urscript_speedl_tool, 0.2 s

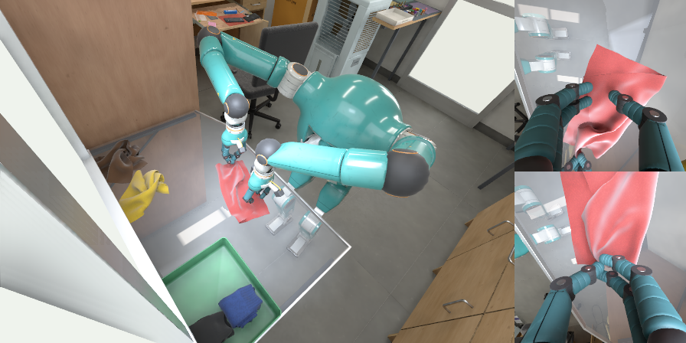R -6 690 603, 0 100 0, -91 0 -41, 0, tips 0 -3 145, 12 7 147, -12 -2 145. L 81 696 446, -3 100 5, -73 2 -69, 22, tips 0 21 145, 12 -19 147, -12 -19 147. Base. Camera 1574, 9 78 62, 99 -12 0

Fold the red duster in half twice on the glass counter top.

speedl(in_tool([0.000, 0.000, 0.000, 0.00, 0.00, 0.00]), a=5) # right
rq_move(254) # right
set_thumb([0.000, 0.000, 0.000]) # right
set_index([0.000, 0.000, 0.000]) # right
set_middle([0.000, 0.000, 0.000]) # right
speedl(in_tool([0.006, -0.013, 0.039, -0.03, 0.03, -0.46]), a=5) # left
rq_move(210) # left
set_thumb([0.000, 0.000, 0.000]) # left
set_index([0.000, 0.000, 0.000]) # left
set_middle([0.000, 0.000, 0.000]) # left
set_base([0.000, 0.000, 0.00])
